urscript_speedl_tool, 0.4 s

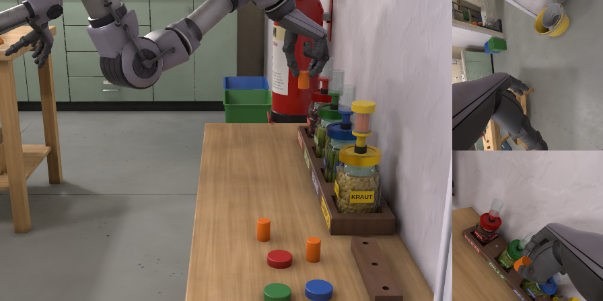R 167 281 1338, 0 100 0, 97 0 23, 17, tips 15 29 124, 22 62 125, 5 61 126, -12 41 59, -27 39 54. L -559 327 1740, -68 73 3, -46 -39 -80, 96, tips 15 12 123, 26 -105 124, 5 -106 125, -16 -106 122, -40 -102 103. Base. Camera 507, 0 33 95, 100 0 0

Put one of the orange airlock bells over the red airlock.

speedl(in_tool([0.205, 0.152, -0.081, 0.01, 0.01, -0.60]), a=5) # right
rq_move(250) # right
set_thumb([0.000, 0.000, 0.000]) # right
set_index([0.000, 0.000, 0.000]) # right
set_middle([0.000, 0.000, 0.000]) # right
set_ring([0.000, 0.000, 0.000]) # right
set_little([0.000, 0.000, 0.000]) # right
speedl(in_tool([0.000, 0.000, 0.000, 0.00, 0.00, 0.00]), a=5) # left
rq_move(0) # left
set_thumb([0.000, 0.000, 0.000]) # left
set_index([0.000, 0.000, 0.000]) # left
set_middle([0.000, 0.000, 0.000]) # left
set_ring([0.000, 0.000, 0.000]) # left
set_little([0.000, 0.000, 0.000]) # left
set_base([0.000, 0.000, 0.000])
